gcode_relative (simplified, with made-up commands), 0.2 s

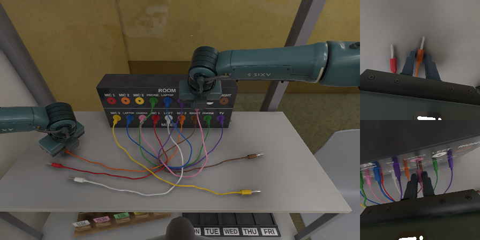R 571 -54 941, 48 -1 -88, 0 -100 1, 13. L 493 391 815, 22 43 -88, 89 -46 0, 23. Base. Head 0 41. Camera 113 0 1282, 75 0 -66, 0 -100 0

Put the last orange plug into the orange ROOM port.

T1 G91 G1 X-0.2 Y-0.1 Z-0.6 A0.0 B0.0 C0.0 S0.0
T2 G91 G1 X0.0 Y0.0 Z0.0 A0.0 B0.0 C0.0 S22.5
